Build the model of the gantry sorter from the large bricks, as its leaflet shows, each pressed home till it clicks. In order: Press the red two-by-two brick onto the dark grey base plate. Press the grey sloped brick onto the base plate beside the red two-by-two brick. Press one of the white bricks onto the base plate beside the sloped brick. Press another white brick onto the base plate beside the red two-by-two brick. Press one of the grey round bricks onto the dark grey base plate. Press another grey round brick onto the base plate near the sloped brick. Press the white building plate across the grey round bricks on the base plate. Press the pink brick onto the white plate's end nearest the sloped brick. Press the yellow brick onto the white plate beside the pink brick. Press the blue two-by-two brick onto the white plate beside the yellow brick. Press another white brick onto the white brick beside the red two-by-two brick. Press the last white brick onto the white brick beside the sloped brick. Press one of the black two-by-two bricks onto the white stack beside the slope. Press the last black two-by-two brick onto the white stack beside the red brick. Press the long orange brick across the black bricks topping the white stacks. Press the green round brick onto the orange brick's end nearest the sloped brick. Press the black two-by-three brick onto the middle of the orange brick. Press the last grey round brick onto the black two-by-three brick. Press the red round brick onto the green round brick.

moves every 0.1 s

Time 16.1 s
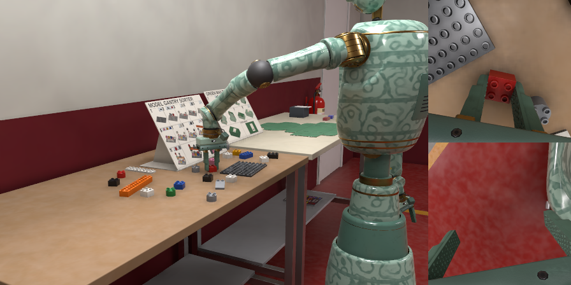C511 R720698728528596493416521450110e707574746 L497612672500600500408500461030e539517626

L524480497500486500500e500481479
L531487496500483499500e502483479
L535490496500481499500
L536491496500480499500
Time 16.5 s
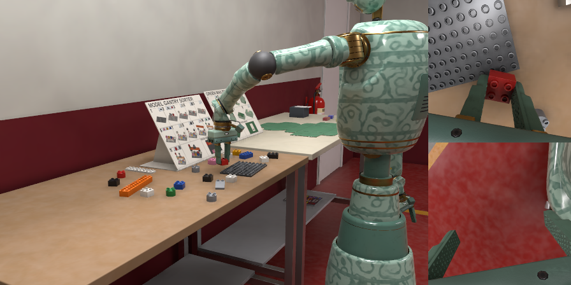C511 R720698728528596493416521450110e707574746 L510604670500600500421500439030e540510616

L536491496500480499500
L536492496500481499500
L535492497500481500500
L534493497500481500500
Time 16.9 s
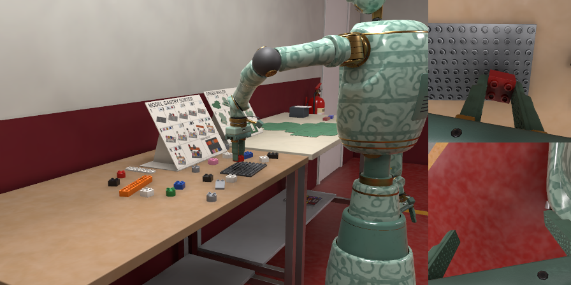C511 R720698728528596493416521450110e707574746 L525600669500600500442500419030e542507609

L528500496500484499500
L520507497500489499500
L511506499500494499500
L504502500
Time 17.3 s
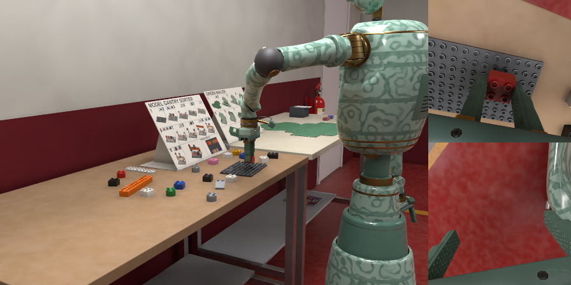C511 R720698728528596493416521450110e707574746 L534602667500600500457500410030e543508607

hold
hold
L499511500
L498520500500499500500
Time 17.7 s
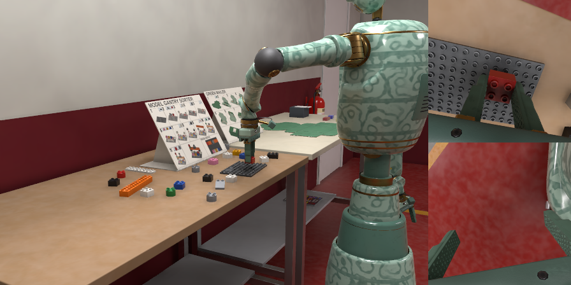C511 R720698728528596493416521450110e707574746 L534602667501600500457501410030e543509607

L498518500
L499510500
L500505500
L500504500
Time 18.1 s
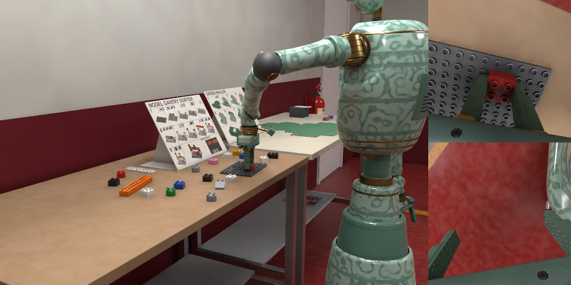C511 R720698728528596493416521450110e707574746 L533609667501600500458501409030e542511610

L500506500
L500507500
L500509500
L500509500
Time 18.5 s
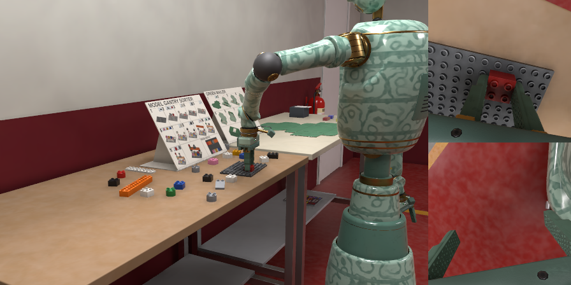C511 R720698728528596493416521450110e707574746 L533611667500600500458501409030e542512610

L500509500500500500500
hold
L500505500
L500502500
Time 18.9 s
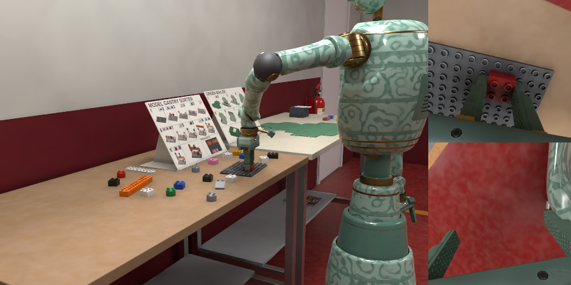C511 R720698728528596493416520450110e707574746 L533611667500600500458500409030e542512610

L500501500
hold
hold
L500501500500500500510
hold
L500501500500500500512
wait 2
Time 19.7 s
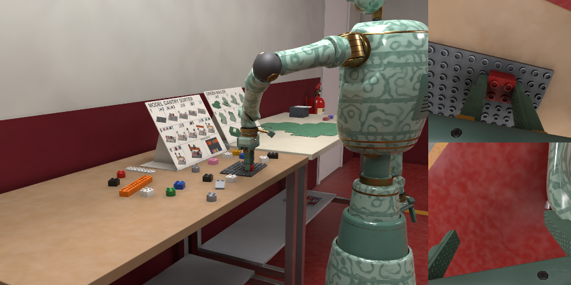C511 R720698728528596493416521450110e707574746 L533611667500600500458500409030e542512610

hold
hold
hold
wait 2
L499485498500503500503
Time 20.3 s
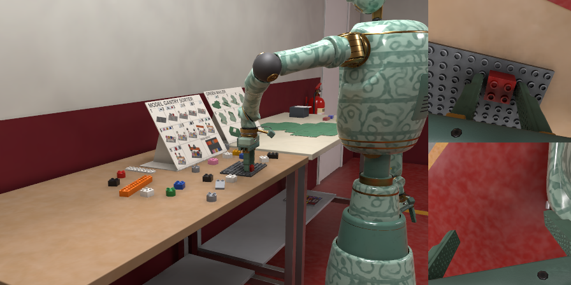C511 R720698728528596493416521450110e707574746 L533611667500600500458500409042e542512610

L497473494500506500500
L492477485500511500500
L487488477500517500500
L484495472500519499500
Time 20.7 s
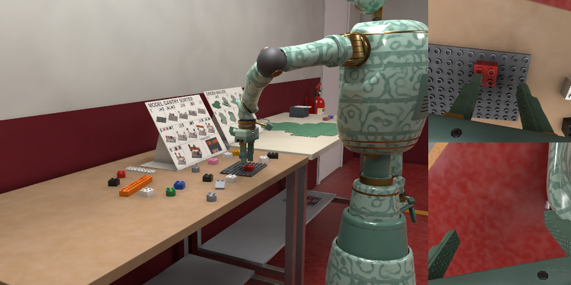C511 R720698728528596493416521450110e707574746 L530602661500600500443500418045e545508602

L484498471500519499500
L484499471500520500500
L484500471500520500500
L484500471500519500500
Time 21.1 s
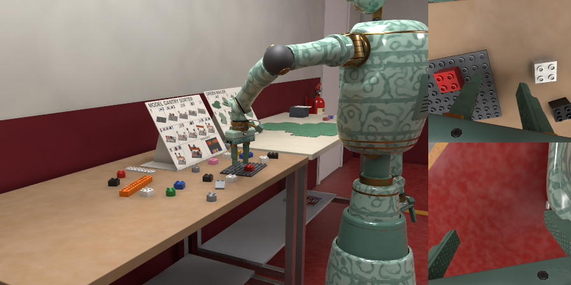C511 R720698728528596493416521450110e707574746 L522602649501600501422501438045e549506595

L483500471500520501500
L483500471500520501500
L484500471499520500500
L484500472499519500500
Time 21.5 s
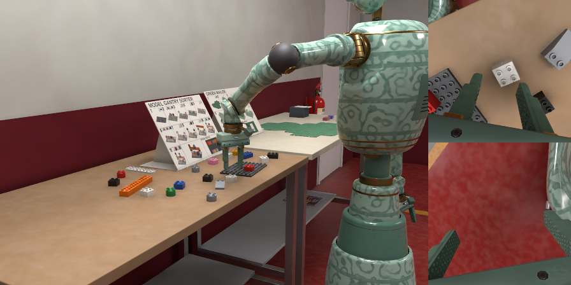C511 R720698728528596493416521450110e707574746 L515602637500600500407500463045e552505590

L483500471500520500500
L483500471500520500500
L484499471500520500500
L485499473500518500500
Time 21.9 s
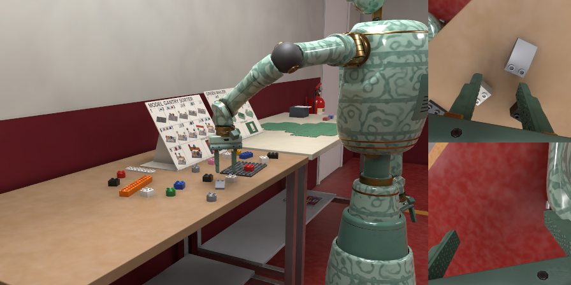C511 R720698728528596493416521450110e707574746 L508602624501600500400501492045e554504588

L486500476500516501500
L492500485500510501500
L498500495500504500500
hold
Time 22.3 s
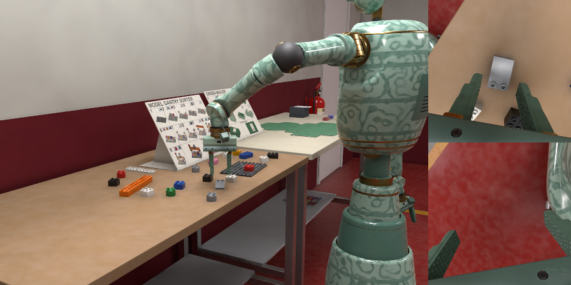C511 R720698728528596493416521450110e707574746 L504602617500600500400500508045e555504587

hold
L499512500
L499524499
L499525499e489507514
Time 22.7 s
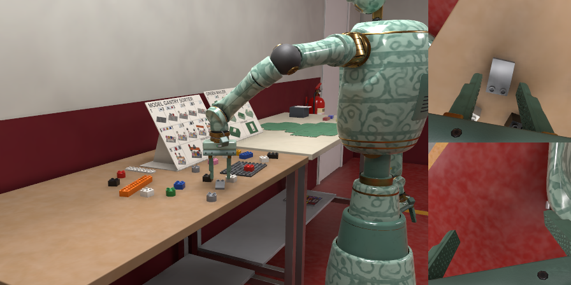C511 R720698728528596493416521450110e707574746 L504607617501600500400501508045e553506590

L499517500500499501500
L499508500
hold
hold
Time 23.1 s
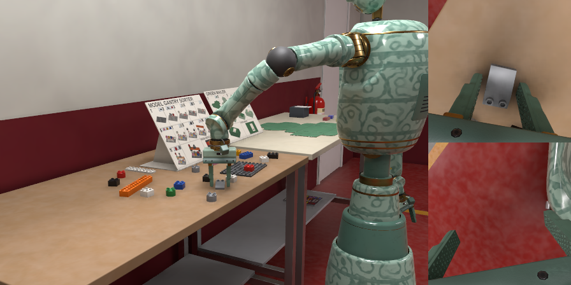C511 R720698728528596493416521450110e707574746 L503612617500600500400500507045e551508593

L500499500500500500473
hold
hold
hold
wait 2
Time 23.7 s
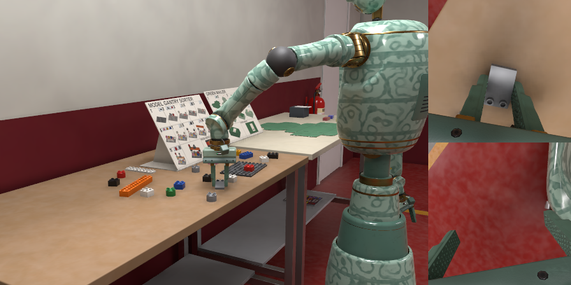C511 R720698728528596493416521450110e707574746 L503612617500600500400500507030e551507593

L503485504500502500500
L506472510500503500500
L513471523500505500500
L520478536500506499500
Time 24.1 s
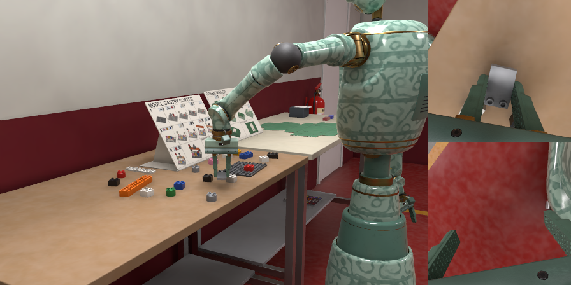C511 R720698728528596493416521450110e707574746 L506603622499600500401499511030e554504589

L524485544500507499500
L525491546500508500500
L526495547500508500500
L527498547500507499500
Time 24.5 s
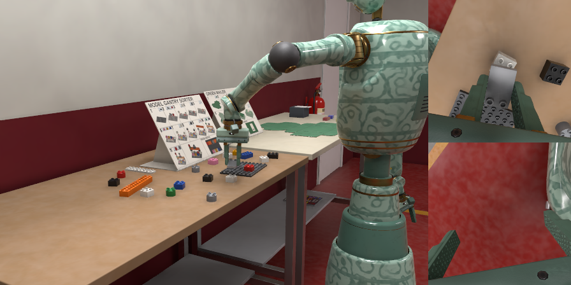C511 R720698728528596493416521450110e707574746 L517599641499600500403499522030e552504591

L526499546500507499500
L525499547500507500500e484501524
L526499547501507500500
L526500546501508500500
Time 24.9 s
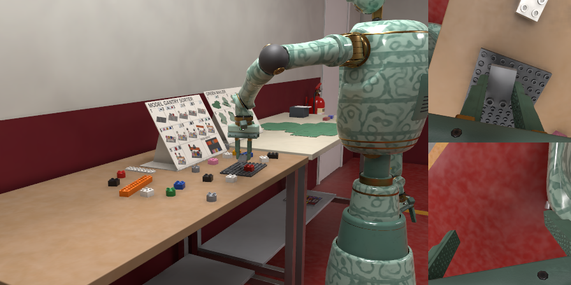C511 R720698728528596493416521450110e707574746 L528598662499600500405500532030e545506602

L525502544500508500500
L523504540500506500500
L517511529500505500500
L509515516
